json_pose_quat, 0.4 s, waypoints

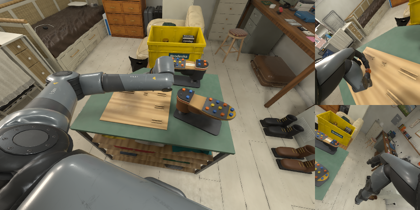R 505 -335 1281, 0 0 -100, 100 0 0, 96, tips 17 -13 122, 29 106 123, 6 107 125, -18 107 121. L 561 249 880, 1 1 -100, -23 -97 -1, 3, tips 17 -31 107, 25 -57 109, 6 -44 65, -13 -42 58. Base. Head 21 53. Camera 120 27 1368, 57 22 -79, 36 -93 0
{"right": {"position": [0.505, -0.335, 1.281], "rotation": [0.000, -0.707, -0.707, 0.000], "gripper": 0.096, "thumb": [0.017, -0.013, 0.122], "index": [0.029, 0.106, 0.123], "middle": [0.006, 0.107, 0.125], "ring": [-0.018, 0.107, 0.121]}, "left": {"position": [0.561, 0.249, 0.880], "rotation": [0.006, -0.993, 0.117, -0.003], "gripper": 0.003, "thumb": [0.017, -0.031, 0.107], "index": [0.025, -0.057, 0.109], "middle": [0.006, -0.044, 0.065], "ring": [-0.013, -0.042, 0.058]}, "base": [0.000, 0.000, 0.000], "head": [0.369, 0.918]}

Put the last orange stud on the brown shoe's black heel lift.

{"left": {"position": [0.554, 0.123, 0.933], "rotation": [-0.001, -0.947, 0.321, -0.004], "gripper": 0.000, "thumb": [0.018, -0.034, 0.106], "index": [0.025, -0.054, 0.107], "middle": [0.006, -0.044, 0.066]}}
